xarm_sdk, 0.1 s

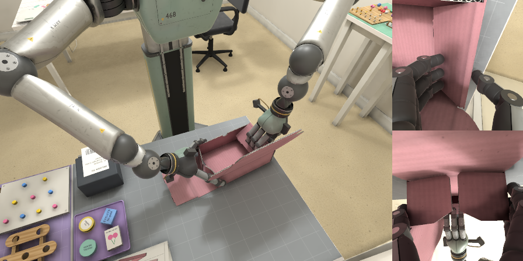R 509 -107 47, 1 82 -57, -100 2 1, 126, tips 0 -81 141, 23 77 145, 0 78 144, -23 77 145. L 531 80 59, 0 -20 -98, -3 98 -20, 41, tips 0 30 145, 23 -28 147, 0 -28 147, -23 -29 146. Base. Camera 846 -313 686, -58 27 -77, 45 89 -2
right.set_servo_cartesian([509.0, -107.2, 47.4, 179.2, 55.6, -91.6])
right.set_gripper_position(850)
right.move_thumb(0.0, -81.1, 141.4)
right.move_index(23.0, 77.5, 144.5)
right.move_middle(0.0, 78.4, 143.7)
right.move_ring(-23.0, 76.7, 144.9)
left.set_servo_cartesian([530.7, 79.7, 58.5, -168.4, -0.3, -178.3])
left.set_gripper_position(276)
left.move_thumb(0.0, 30.3, 145.4)
left.move_index(23.0, -28.3, 146.8)
left.move_middle(0.0, -28.3, 146.7)
left.move_ring(-23.0, -28.6, 146.4)
base.move(0.0, 0.0, 0.0)

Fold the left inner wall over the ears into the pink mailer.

right.set_servo_cartesian([508.9, -106.6, 47.3, 179.4, 55.5, -91.4])
right.move_thumb(0.0, -75.8, 144.2)
right.move_index(23.0, 75.1, 145.0)
right.move_middle(0.0, 74.9, 145.6)
right.move_ring(-23.0, 69.7, 147.9)
left.set_servo_cartesian([530.4, 81.7, 48.6, -177.4, -0.4, -178.2])
left.set_gripper_position(252)
left.move_thumb(0.0, 27.3, 144.4)
left.move_index(23.0, -26.3, 146.8)
left.move_middle(0.0, -26.3, 146.7)
left.move_ring(-23.0, -28.2, 146.8)
